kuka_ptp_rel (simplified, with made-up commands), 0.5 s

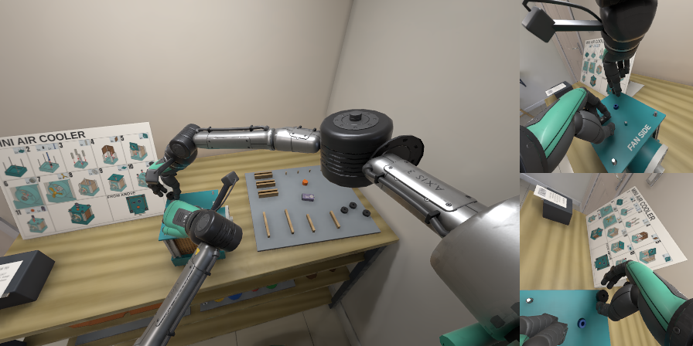R joints 84 5 -99 64 86 -41 4, 536 140 172, -1 1 -100, 55 84 1, 33, tips 14 22 125, 24 70 125, 6 71 125, -10 40 66, -21 39 60. L joints 10 4 -43 113 -47 -99 98, 446 79 167, 50 -3 -86, -44 -87 -23, 4, tips 16 -34 123, 16 -62 126, 6 -43 74, -10 -40 66, -22 -39 59. Torso joints 371. Base. Head -14 41. Camera 88 -20 616, 72 -18 -67, -23 -97 0

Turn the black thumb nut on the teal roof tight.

R: PTP_REL {A1 -3.85, A2 -8.19, A3 6.49, A4 -15.46, A5 1.58, A6 -3.18, A7 -10.44}
R: GRIP(28.9)
R: SET_thumb({thumb_x 0.8, thumb_y 3.7, thumb_z -0.8})
L: PTP_REL {A1 0.19, A2 -0.24, A3 -0.15, A4 -0.33, A5 -0.14, A6 -0.09, A7 0.01}
L: GRIP(29.3)
L: SET_thumb({thumb_x 4.3, thumb_y -3.3, thumb_z 0.1})
L: SET_index({index_x 0.7, index_y 1.5, index_z 0.3})
